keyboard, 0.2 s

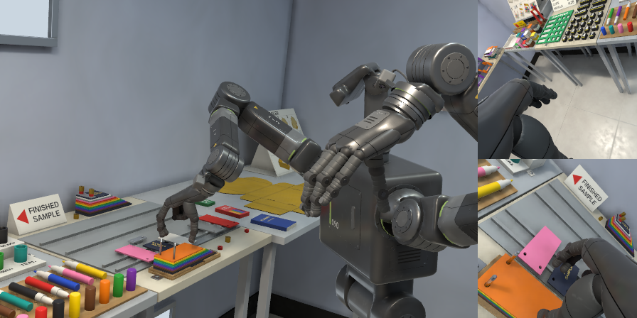R -106 478 1415, 1 100 3, -93 0 37, 62, tips 15 8 125, 24 85 125, 6 85 126, -10 41 63, -22 40 57. L 169 202 792, 0 100 0, 95 0 31, 96, tips 15 12 123, 21 -106 124, 4 -106 125, -13 -107 122, -28 -104 102. Base. Camera 556, 2 19 98, 100 -10 0

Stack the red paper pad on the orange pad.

R> a1 f3 w43 q8 ring 0 0 2 little 1 0 1 L> r1 w1
